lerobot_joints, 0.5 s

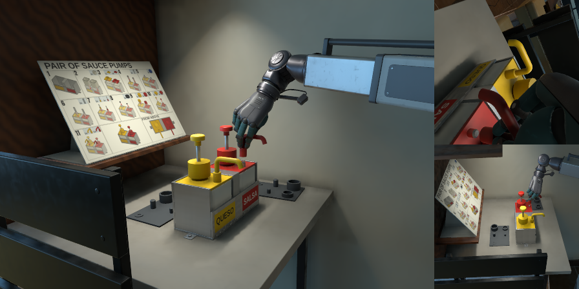R joints 30 96 156 37 -87 -120, 684 -240 191, 41 -18 -90, 16 98 -12, 1, tips 15 38 122, 23 51 120, 5 58 123, -7 29 64, -17 31 57. Torso joints 705. Base. Camera 385 603 388, 40 -89 -22, -91 -41 -3
{"j1.pos": 29.9, "j2.pos": 95.9, "j3.pos": 156.2, "j4.pos": 36.9, "j5.pos": -86.6, "j6.pos": -119.6, "grip.pos": 1, "thumb_x.pos": 14.7, "thumb_y.pos": 38.4, "thumb_z.pos": 122.0, "index_x.pos": 23.1, "index_y.pos": 50.9, "index_z.pos": 120.0, "middle_x.pos": 5.4, "middle_y.pos": 58.4, "middle_z.pos": 123.5, "ring_x.pos": -7.4, "ring_y.pos": 29.0, "ring_z.pos": 64.0, "little_x.pos": -16.7, "little_y.pos": 30.8, "little_z.pos": 56.6, "t1.pos": 705.1, "forward.pos": 0.0, "left.pos": 0.0, "turn_left.pos": 0.0}

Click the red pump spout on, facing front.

{"j1.pos": 29.7, "j2.pos": 95.8, "j3.pos": 156.8, "j4.pos": 36.8, "j5.pos": -86.4, "j6.pos": -119.5, "grip.pos": 0, "thumb_x.pos": 13.4, "thumb_y.pos": 50.4, "thumb_z.pos": 117.5, "index_x.pos": 22.8, "index_y.pos": 50.1, "index_z.pos": 119.8, "middle_x.pos": 5.6, "middle_y.pos": 49.0, "middle_z.pos": 119.1, "ring_x.pos": -7.7, "ring_y.pos": 29.3, "ring_z.pos": 62.3, "little_x.pos": -16.0, "little_y.pos": 30.8, "little_z.pos": 57.3, "t1.pos": 705.1, "forward.pos": 0.1, "left.pos": 0.0, "turn_left.pos": 0.0}
